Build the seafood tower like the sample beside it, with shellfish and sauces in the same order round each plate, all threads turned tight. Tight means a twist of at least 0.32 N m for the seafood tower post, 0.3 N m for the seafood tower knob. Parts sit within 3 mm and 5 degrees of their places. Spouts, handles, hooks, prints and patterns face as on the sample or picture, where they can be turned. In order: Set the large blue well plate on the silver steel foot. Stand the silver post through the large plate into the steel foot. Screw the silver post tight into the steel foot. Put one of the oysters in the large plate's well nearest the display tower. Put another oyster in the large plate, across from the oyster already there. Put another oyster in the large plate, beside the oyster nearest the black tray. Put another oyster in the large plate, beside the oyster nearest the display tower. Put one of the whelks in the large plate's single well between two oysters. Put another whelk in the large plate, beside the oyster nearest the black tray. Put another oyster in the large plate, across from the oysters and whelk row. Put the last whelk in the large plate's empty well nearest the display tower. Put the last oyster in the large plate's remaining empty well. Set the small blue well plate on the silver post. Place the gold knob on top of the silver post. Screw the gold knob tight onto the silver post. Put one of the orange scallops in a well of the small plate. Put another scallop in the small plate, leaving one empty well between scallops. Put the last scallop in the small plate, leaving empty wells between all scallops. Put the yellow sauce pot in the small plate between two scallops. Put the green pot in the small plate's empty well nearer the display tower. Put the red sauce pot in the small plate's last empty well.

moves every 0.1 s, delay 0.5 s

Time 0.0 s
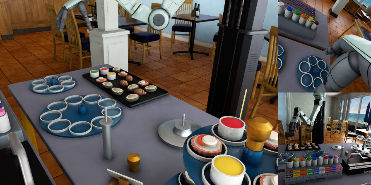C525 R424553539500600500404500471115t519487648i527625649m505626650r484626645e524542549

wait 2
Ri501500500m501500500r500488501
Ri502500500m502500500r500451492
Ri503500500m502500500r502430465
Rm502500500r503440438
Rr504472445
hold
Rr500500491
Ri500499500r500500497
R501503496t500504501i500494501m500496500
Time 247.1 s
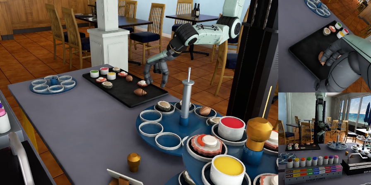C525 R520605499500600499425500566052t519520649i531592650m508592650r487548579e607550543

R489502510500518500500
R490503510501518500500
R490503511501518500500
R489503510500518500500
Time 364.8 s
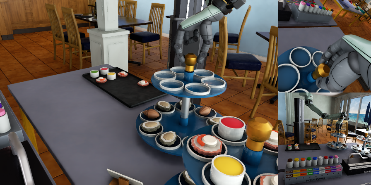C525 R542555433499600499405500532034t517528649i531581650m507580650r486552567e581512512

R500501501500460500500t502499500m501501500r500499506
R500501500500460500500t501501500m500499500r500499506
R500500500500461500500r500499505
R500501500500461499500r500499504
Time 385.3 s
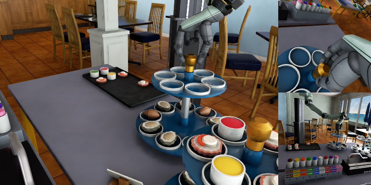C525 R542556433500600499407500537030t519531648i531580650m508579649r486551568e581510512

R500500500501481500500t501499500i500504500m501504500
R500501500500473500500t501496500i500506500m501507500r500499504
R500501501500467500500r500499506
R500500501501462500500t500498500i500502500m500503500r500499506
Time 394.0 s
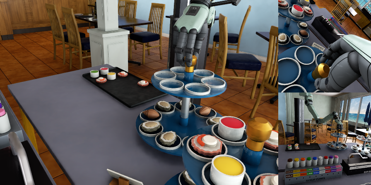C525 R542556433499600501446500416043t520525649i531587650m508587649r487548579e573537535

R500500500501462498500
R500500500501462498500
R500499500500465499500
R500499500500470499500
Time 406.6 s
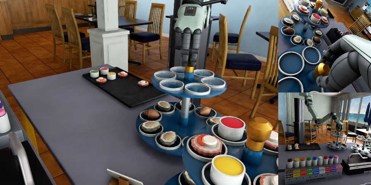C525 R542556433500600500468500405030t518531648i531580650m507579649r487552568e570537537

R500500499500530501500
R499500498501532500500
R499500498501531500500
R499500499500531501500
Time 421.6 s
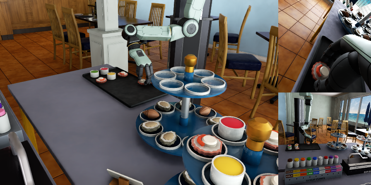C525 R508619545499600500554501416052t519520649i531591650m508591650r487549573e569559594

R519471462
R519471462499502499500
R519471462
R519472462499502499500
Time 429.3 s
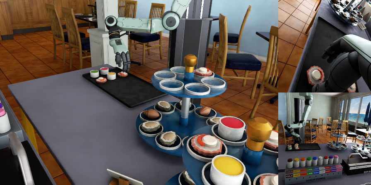C525 R477614579500600500541500409075t519509649i531603650m508603650r487548579e545551602

R499514500t500505500i500496500m500495500
R499517500t500504500i500496500m500495500
R500515500t500504500i500495500m500495500
R500510500t500504500i500495500m500495500
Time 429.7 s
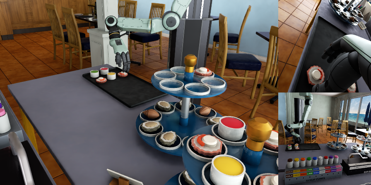C525 R477615579500600500541500409073t519510649i531602650m508602650r487548579e545551602

R500505500t500504500i500495500m500495500
Rt500504500i500495500m500495500
Rt501500500i500499500m500499500
Rt501505499i500498499m500498499r500500499
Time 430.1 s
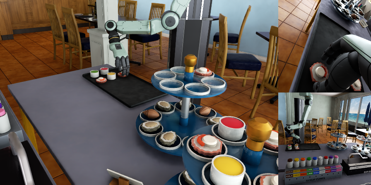C525 R477621579500600500540500408061t519516649i530597650m508595650r487548579e544551602

Rt501510499i500496499m500497499r500500497
Rt501512499i500495499m500495499r500500496
Rt500511499
Rt500512499i499493500m500494499r500500497
Rr500500497
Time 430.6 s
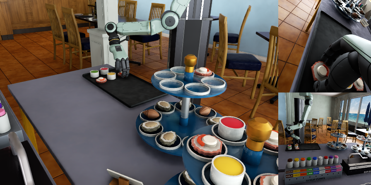C525 R477623579500600500540500408055t519518649i530592650m508591650r487548579e544551602

Rr500500497
Ri500494499r500501497
Rr500501497
R500499500
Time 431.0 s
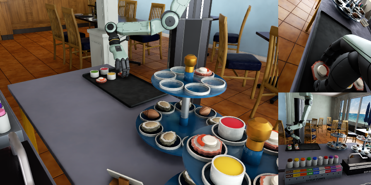C525 R477623579500600500540500408053t520519649i531592650m508591650r487548576e544551602

R500493500r500501497
R500487498500501500500
R503481490500503500500
R507477481499505500500t501512498r500502499
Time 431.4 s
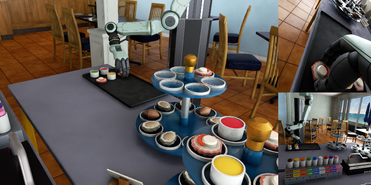C525 R477623579500600500540500408052t519519649i531591650m509591650r487549572e544551602

R510475471499509500500
R513475463500512500500
R515476458500513500500
R515477456500513500500
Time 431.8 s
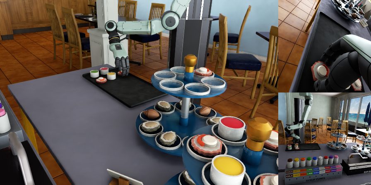C525 R477620579500600500540500408052t519519649i531591650m509590650r487550568e545551601

R515477455499513499500
R515478455499513500500
R515478456499514500500
R516478456499514500500
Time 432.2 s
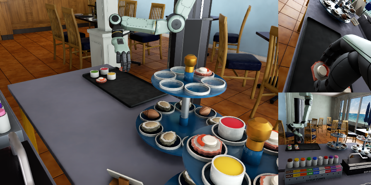C525 R481609567499600500527500404052t519519649i531591650m509590650r487552567e553555598

R515477456499513500500
R515477456499513500500
R515477455499514500500
R515477455499514500500
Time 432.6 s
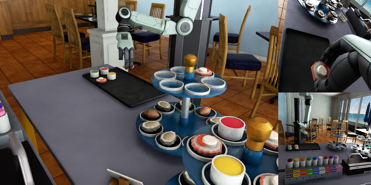C525 R487599547499600501507501400052t519519648i531591650m509590650r487552567e563558594

R514477456499513500500
R515477456499513500500
R515478456499514500500
R515479455499514500500
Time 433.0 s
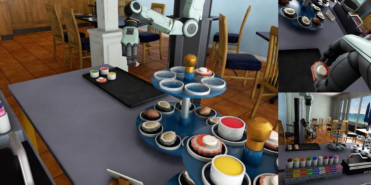C525 R494589527500600501486501401052t519519648i531591650m509590650r487552567e568559590

R515479454499513500500
R516480454499514500500t502512499i499494499
R516481454499514500500
R516483454499514500500
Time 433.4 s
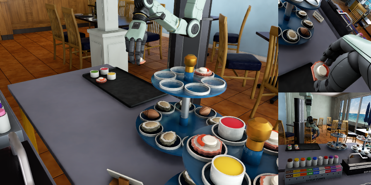C525 R501579507500600501465501406052t519519648i531591650m509590650r487552567e569558584

R516485453500514500500
R517487452500514500500
R517491452499515500500
R516495452499515501500
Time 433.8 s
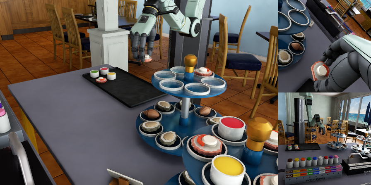C525 R507570487500600500446500416052t519519649i531591650m509590650r487552567e567555572

R515499455500513501500
R513502461500512500500
R510507471499509500500
R506510481499506500500
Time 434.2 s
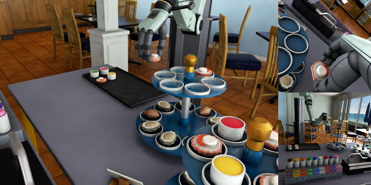C525 R514563468500600500430500428052t520519649i531591650m509590650r487552567e567549556

R503512491
R501511498
R500507500
hold
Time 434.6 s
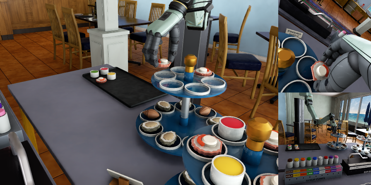C525 R521562445500600501415501447052t520519649i531591650m509590650r487552567e569539540

hold
hold
R500502501t500506499i500497499m500497499
R500503502t499500500i500499500m500499500
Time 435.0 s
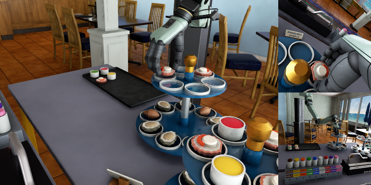C525 R523567440500600501412500452052t520519649i531591650m509590650r487552567e571537536

Rt500499500i500501500m500501500
hold
Rt501500500i500502500m500502500
R500499500t500499500m500502500
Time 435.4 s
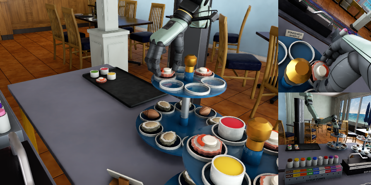C525 R523568440500600500412500452052t520519649i531591650m509590650r487552567e571538537

R500493500t500495500i500505500m500506500r500500501
R499487501t500493500i500508500m500509500r500498505
R497486505500498500500t500491500i500510500m500511500r500499506
R494488510500496500500t500494500r500499506
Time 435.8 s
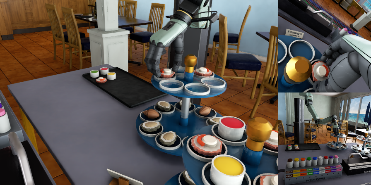C525 R523568440500600500412500452056t520517649i531593650m509591650r487552567e571538537

R488494519500494500500r500499506
R482501528500492500500r500498505
R477507535500489500500r500498504
R474511540500487500500t499500500
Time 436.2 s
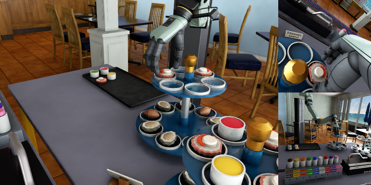C525 R523565441500600500413500451068t520512649i531599650m509599650r487551570e571537537

R473512542500487500500
R473513542500488500500r500500501
R474514542500487500500
R474514541501487500500
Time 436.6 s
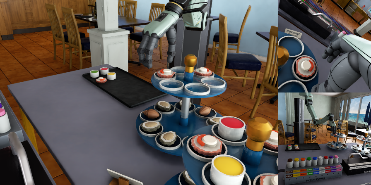C525 R517563450500600500419500442078t520507649i531604650m509604650r487549578e568541543

R473515541501488500500
R473515541500487500500
R474516541500487500500
R474517541501488500500
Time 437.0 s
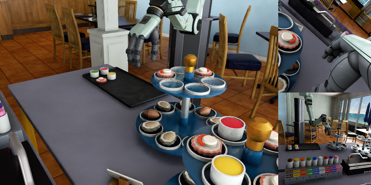C525 R506568467500600499430499428078t519507649i531604650m509604650r487548579e564549558

R474518541501488500500
R474518540500487500500
R474518540500487500500
R474519540501488500500
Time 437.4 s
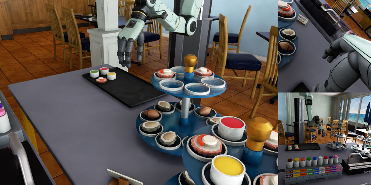C525 R493576488500600499449499414078t519507649i531604650m509605650r487548580e561553570

R475520540501488500500
R475521540501488500500
R475521539500488500500
R474520539500488500500
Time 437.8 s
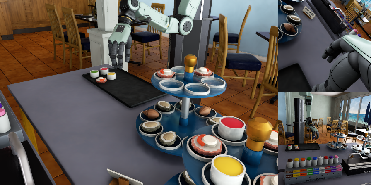C525 R481584506500600499467499406078t519507649i531604650m509605650r487548580e557554579

R475521539501488500500
R475521538501488501500
R476521537501488501500
R477521536500489500500
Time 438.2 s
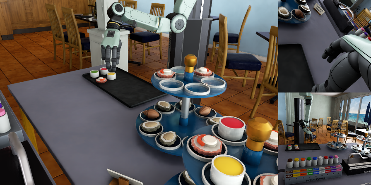C525 R470593524500600500485500401078t519507649i531604650m509605650r487548580e550552584

R480520532500490500500
R484519526501492501500
R489516517501495501500
R495513509501497501500
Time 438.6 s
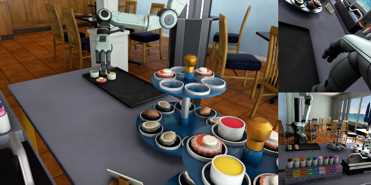C525 R459602541500600499504499400078t519507649i531604650m509605650r487548580e538547588

R498507504
hold
R500500500500500500500
R500500499
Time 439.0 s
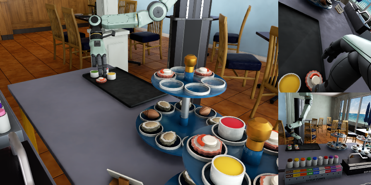C525 R450611554500600499518499402078t519507649i531604650m509605650r487548580e524538592

hold
Rt500501500i500499500m499499500
R502502500500502500500t500504500i500495500m499495500
R503505499500504500500m500495500
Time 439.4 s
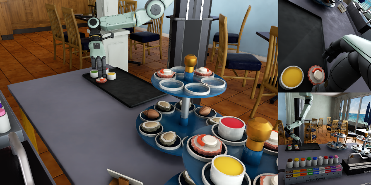C525 R449614556500600500520500402078t519507649i531604650m509605650r487548580e521535593

R503507499500505500500t500504500i500495500m500495500
R503508498500504500500t500504500i500495500m500495500
R502511499500503500500t500504500i500495500m500495500
R500514499t500504500i500495500m500495500
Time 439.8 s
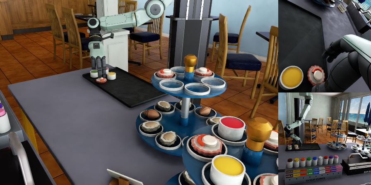C525 R449614556500600500520500402077t519508649i531604650m508604650r487548580e521534593

R499513500t500504500i500495500m500495500
R500510500t500504500i500495500m500495500
Rt500504500i500495500m500495500
R501501500t500504500i500495500m500499500
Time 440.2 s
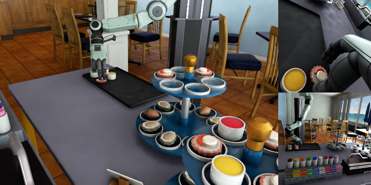C525 R451618555500600500513500401065t519513649i531597650m508597650r487548580e523537593

Rt500499500i500495500
Ri500495500m500501500
R500501500t500502500i500499500m500499500
Rt501508499i500499499m500497499r500500499
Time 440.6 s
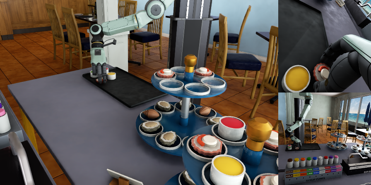C525 R450623555500600500513500401055t519517649i531591650m508591650r487548580e521535593

Rt501513499i499497499m500495499r500500496
Rt501514498i499495499m500494498
Rm500494499r500500496
Rm500493499r500500497
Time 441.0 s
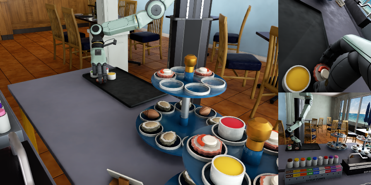C525 R451623555500600500513500401053t519516649i531586650m508591650r487548580e522535593

Rt500509499m500495499r500500497
Rt500508499i500496499r500500497
R500500500
R500494500t500508499m500496499r500501498
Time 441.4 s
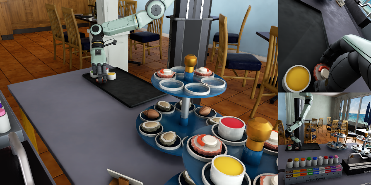C525 R451623555500600500513500401050t520519649i531586650m508591650r487548576e522535593

R501486498
R505480492500501500500
R511476484500502500500t500507499i499497500r500501501
R517474477500503500500
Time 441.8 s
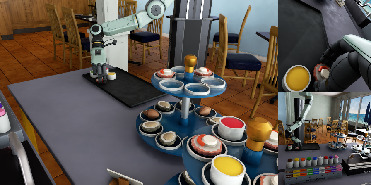C525 R451623555500600500513500401051t520518648i531586650m508591650r487548572e522535593

R521474470500504500500
R523474466500505500500
R525474463500505499500
R526474462500505499500
